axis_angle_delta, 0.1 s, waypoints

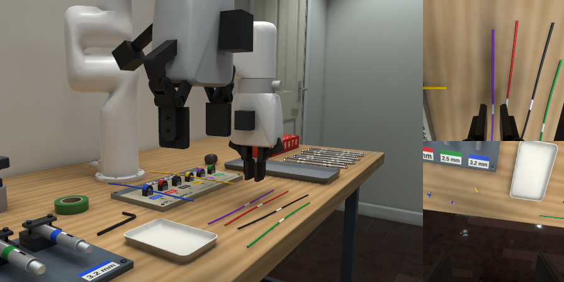R 500 -38 987, 0 0 -100, 0 100 0, 89. L 445 294 872, 0 0 -100, 99 -13 0, 14. Camera 686 -372 1033, -45 88 -15, 89 45 0

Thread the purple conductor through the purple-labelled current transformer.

right position: 0.0 0.0 0.0
left position: -0.1 0.2 -4.2; rotation: 0.11 -0.06 -0.99 0.8
